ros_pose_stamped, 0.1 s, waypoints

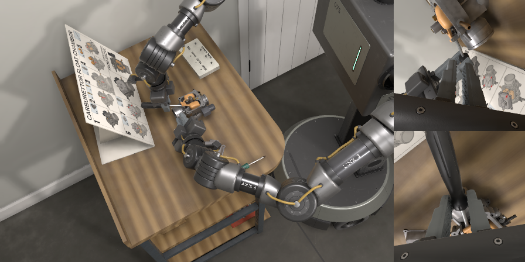R 658 -131 868, -4 2 -100, -28 -96 -1, 22. L 625 -46 890, 8 -93 -35, 73 30 -61, 10. Base. Camera 623 654 1989, -3 -50 -86, -96 26 -12
right_pose: {position: {x: 0.6585, y: -0.1314, z: 0.8679}, orientation: {x: -0.990, y: 0.140, z: 0.023, w: 0.006}}
right_gripper: {position: 0.0222}
left_pose: {position: {x: 0.6247, y: -0.0460, z: 0.8901}, orientation: {x: 0.307, y: 0.762, z: -0.508, w: 0.259}}
left_gripper: {position: 0.0097}
base: {forward: 0.0000, left: 0.0000, turn_left: 0.000}

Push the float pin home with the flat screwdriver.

right_pose: {position: {x: 0.6583, y: -0.1314, z: 0.8709}, orientation: {x: -0.990, y: 0.140, z: 0.008, w: 0.002}}
right_gripper: {position: 0.0000}
left_pose: {position: {x: 0.6246, y: -0.0456, z: 0.8903}, orientation: {x: 0.307, y: 0.762, z: -0.508, w: 0.259}}
left_gripper: {position: 0.0099}
